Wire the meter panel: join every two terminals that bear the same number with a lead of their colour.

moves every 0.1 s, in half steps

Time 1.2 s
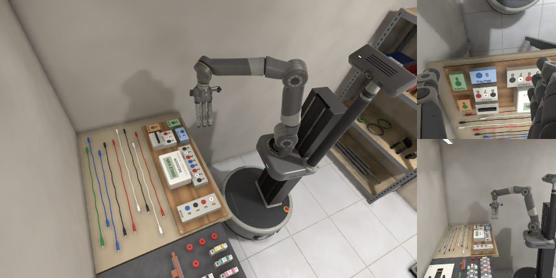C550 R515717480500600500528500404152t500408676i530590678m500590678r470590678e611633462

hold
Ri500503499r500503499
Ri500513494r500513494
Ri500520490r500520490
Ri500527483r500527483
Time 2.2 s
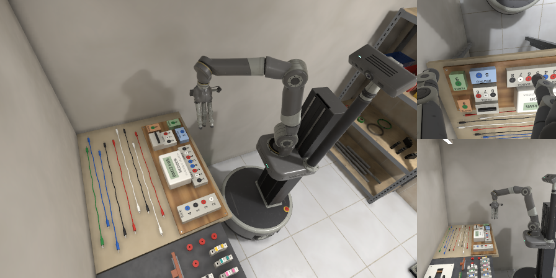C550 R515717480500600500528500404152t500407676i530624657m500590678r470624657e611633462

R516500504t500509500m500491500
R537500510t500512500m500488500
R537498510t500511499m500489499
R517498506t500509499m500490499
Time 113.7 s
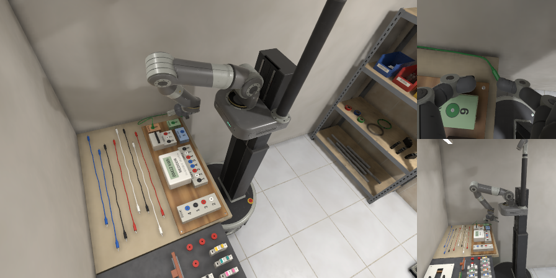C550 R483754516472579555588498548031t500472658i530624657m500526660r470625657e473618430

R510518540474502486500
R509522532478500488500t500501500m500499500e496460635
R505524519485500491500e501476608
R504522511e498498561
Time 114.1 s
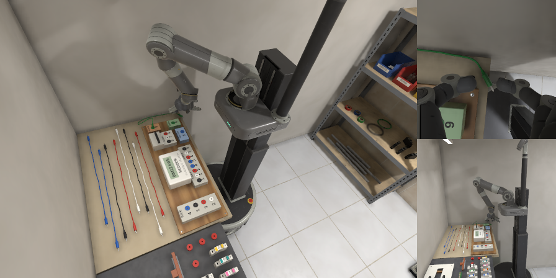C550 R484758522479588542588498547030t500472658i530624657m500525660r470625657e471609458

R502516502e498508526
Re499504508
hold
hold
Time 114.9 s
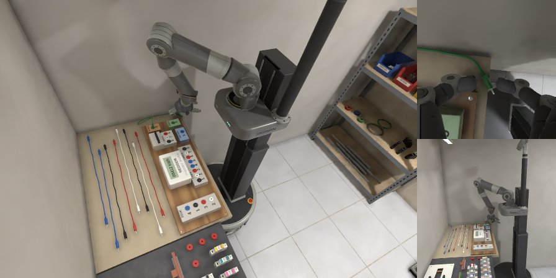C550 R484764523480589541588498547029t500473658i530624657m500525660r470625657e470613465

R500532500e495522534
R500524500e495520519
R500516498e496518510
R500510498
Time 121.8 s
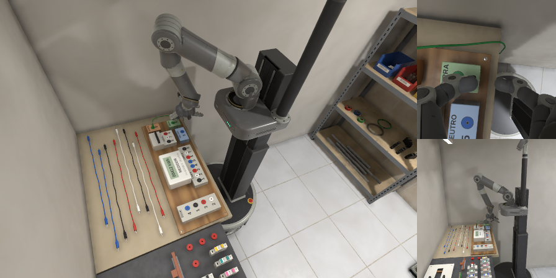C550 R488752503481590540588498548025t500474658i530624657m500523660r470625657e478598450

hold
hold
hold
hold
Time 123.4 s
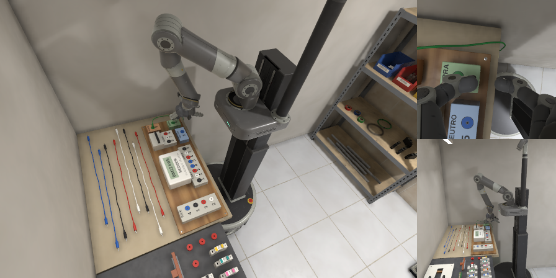C550 R488752503481590540588498548025t500474658i530624657m500523660r470625657e478598450

hold
hold
hold
hold
B496500500
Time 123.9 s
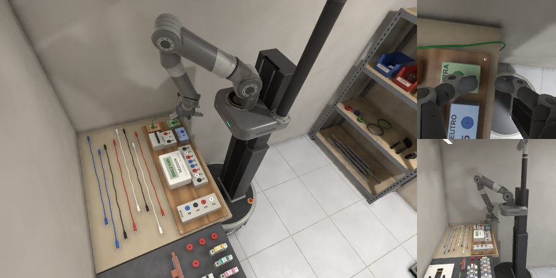C550 R488752503481590540588498548025t500474658i530624657m500523660r470625657e478598450

B488500500
B477500500
B467500499
B458500499
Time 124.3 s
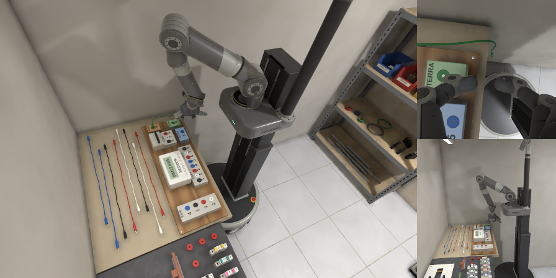C550 R496752507481590540588498548025t500474658i530624657m500523660r470625657e486598454

B450500499
B443500499
B439500499
B437500499
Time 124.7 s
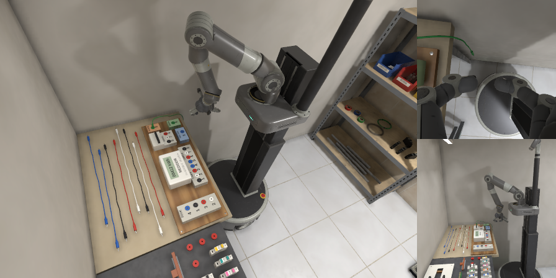C550 R519752517481590540588498547025t500474658i530624657m500523660r470625657e508598464

B436500499
B436500499
B439500499
B443500499
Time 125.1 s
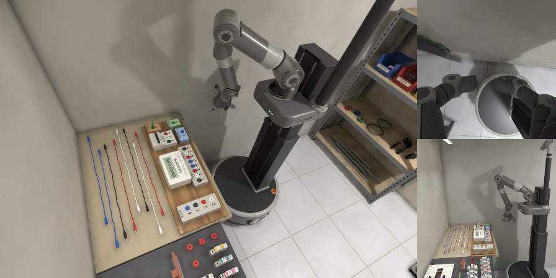C550 R545752530481590540588498547025t500474658i530624657m500523660r470625657e534598477

R498500500 B450500499
B458500499
B467500500
B476500500
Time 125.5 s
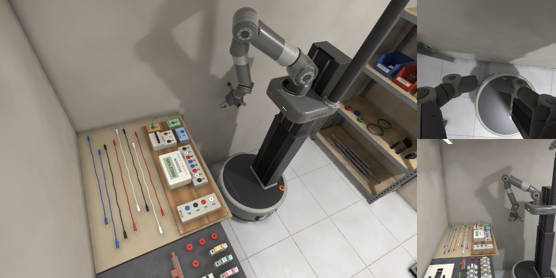C550 R563752538481590540588498547025t500475658i530625657m500523660r470625657e552598485

B487500500
hold
hold
hold
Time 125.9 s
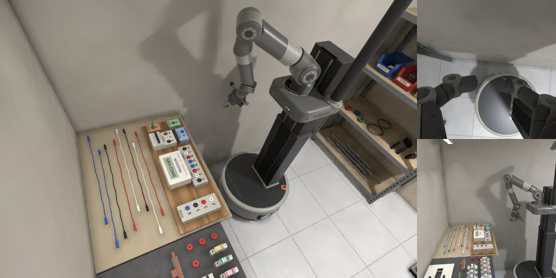C550 R565752539481590540588498547025t500475658i530625657m500523660r470625657e555598487

hold
hold
hold
hold
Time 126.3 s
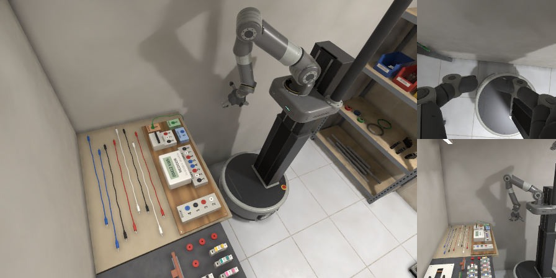C550 R565752539481590540588498547025t500475658i530625657m500523660r470625657e555598487

hold
hold
R500506500e500508500
R500520500e500520500
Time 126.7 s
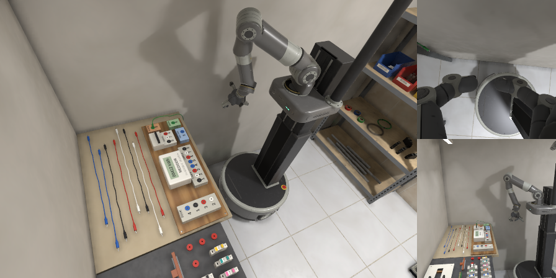C550 R565753539481590540588498547025t500475658i530625657m500523660r470625657e554598487

R500534500e500534500
R500546500e496546501
R500552500e491552503
R500546500e496546501
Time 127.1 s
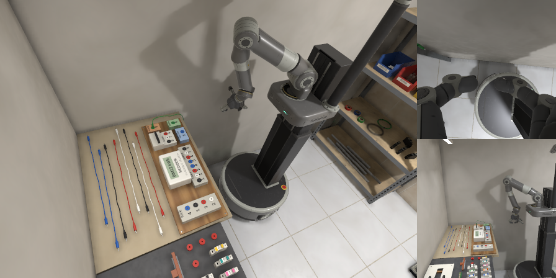C550 R565763540481590540588498547025t500475658i530625657m500523660r470625657e553608487

R500538500e502538498
R502536498e502536498
R502540498e500540500
R500542500e500542500
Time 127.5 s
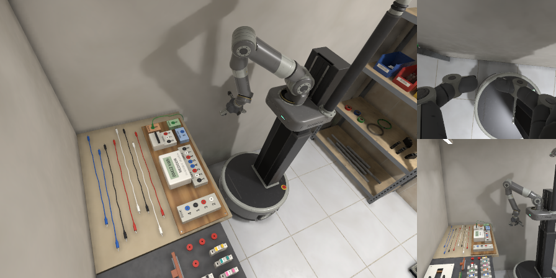C550 R565772539481590540588498547025t500475658i530625657m500523660r470625657e553618487

R500540500e502540500
R500534500e504534501
R500526500e508524499
Re506510499
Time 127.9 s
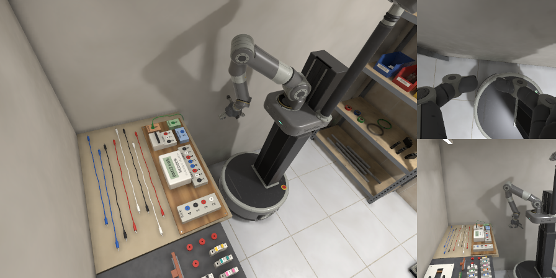C550 R565780539481590540588498547025t500475658i530625657m500523660r470625657e554625487

hold
hold
hold
hold
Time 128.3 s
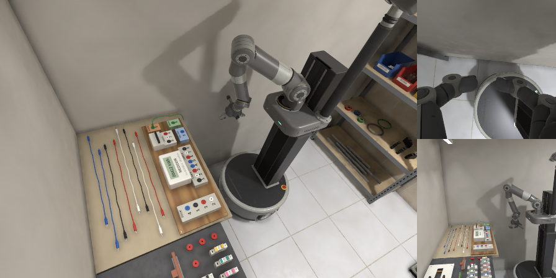C550 R565780539481590540588498547025t500475658i530625657m500523660r470625657e555625487

R489514494t500498500m500503500
R474528488
R460540482
R451548478502500502500
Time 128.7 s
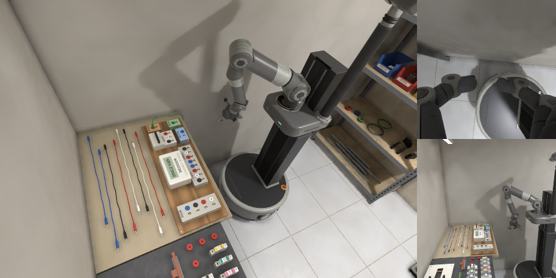C550 R560785537481590540588498547029t500473658i530625657m500525660r470625657e552630484

R443554475503502505500
R438556472505502507500e487566437
R432556469506502511500
R430552469508502513500
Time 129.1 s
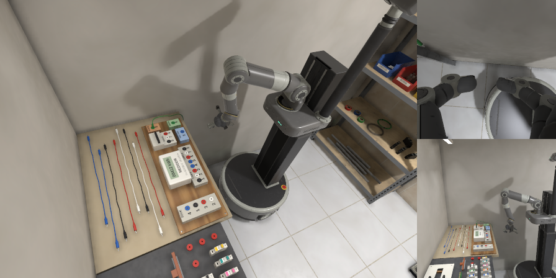C550 R546798531477587543589501546029t500473658i530625657m500525660r470625657e549644471

R428548471510504516500
R427546473512504516500
R425542472513504518500
R423538474515504523500e537590403
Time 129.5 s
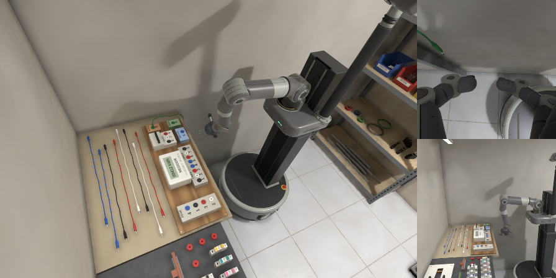C550 R529808525468580551590508543029t500473658i530625657m500525660r470625657e552661453

R422536478514504525500
R420534480514502525500
R418530483514502525500
R419528487514502525500
